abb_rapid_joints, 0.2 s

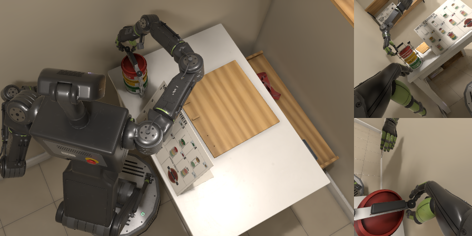R joints 89 18 -100 70 123 -54 -54, 518 23 225, -1 0 -100, -7 100 0, 30, tips 15 25 124, 24 70 125, 6 70 125, -10 40 63, -22 40 56. L joints -34 12 38 132 86 -85 -66, 233 252 144, 21 -31 -93, -55 75 -37, 96, tips 15 12 123, 21 -106 124, 4 -106 125, -13 -107 122, -28 -104 102. Torso joints 472. Base. Camera -356 -372 1650, 39 6 -92, 24 -97 4
T_ROB_R: MoveAbsJ [89.3,17.7,-100.5,70.3,122.8,-54.4,-53.8], vmax, fine, tool0;
T_ROB_R: g_MoveTo 30.2;
T_ROB_R: Set_thumb [14.5,24.5,124.4];
T_ROB_R: Set_index [23.9,69.8,125.0];
T_ROB_R: Set_middle [6.0,69.6,125.4];
T_ROB_R: Set_ring [-10.0,40.2,63.0];
T_ROB_R: Set_little [-21.8,40.3,55.8];
T_ROB_L: MoveAbsJ [-34.5,12.2,38.0,132.2,85.9,-84.8,-66.2], vmax, fine, tool0;
T_ROB_L: g_MoveTo 96.0;
T_ROB_L: Set_thumb [15.1,12.0,123.1];
T_ROB_L: Set_index [21.1,-105.7,124.2];
T_ROB_L: Set_middle [4.0,-106.2,125.3];
T_ROB_L: Set_ring [-12.5,-106.9,121.5];
T_ROB_L: Set_little [-28.1,-104.4,102.2];
Set_torso [471.5];
Set_base [0.0,0.0,0.0];

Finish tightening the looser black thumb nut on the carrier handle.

T_ROB_R: MoveAbsJ [85.6,10.1,-94.1,54.4,126.1,-73.9,-79.5], vmax, fine, tool0;
T_ROB_R: Set_thumb [14.6,24.3,124.4];
T_ROB_R: Set_index [23.8,70.0,125.0];
T_ROB_R: Set_middle [6.0,70.5,125.5];
T_ROB_R: Set_ring [-10.0,40.2,64.2];
T_ROB_R: Set_little [-21.0,39.3,58.7];
T_ROB_L: MoveAbsJ [-34.5,12.2,38.1,132.2,85.9,-84.8,-66.2], vmax, fine, tool0;
Set_base [-0.2,0.0,0.0];
